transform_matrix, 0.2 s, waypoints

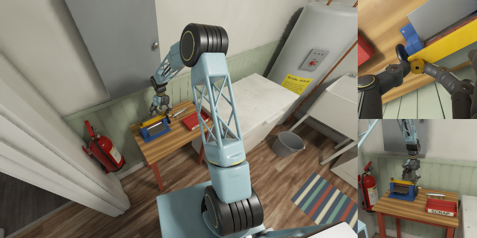R 761 102 162, 0 0 -100, 27 96 0, 22, tips 0 -24 175, 30 94 177, 0 21 177, -30 98 176. Camera 16 183 917, 64 -18 -75, -27 -96 0
matrix: -0.963 0.268 0.004 0.761 0.268 0.963 -0.003 0.102 -0.005 -0.001 -1.000 0.162; gripper: 0.022; thumb: 0.000 -0.024 0.175; index: 0.030 0.094 0.177; middle: 0.000 0.021 0.177; ring: -0.030 0.098 0.176

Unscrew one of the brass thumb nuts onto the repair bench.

matrix: -0.986 -0.164 -0.004 0.759 -0.164 0.986 0.000 0.100 0.004 0.000 -1.000 0.162; gripper: 0.007; thumb: 0.000 -0.014 0.172; middle: 0.000 0.004 0.171; ring: -0.030 0.097 0.176
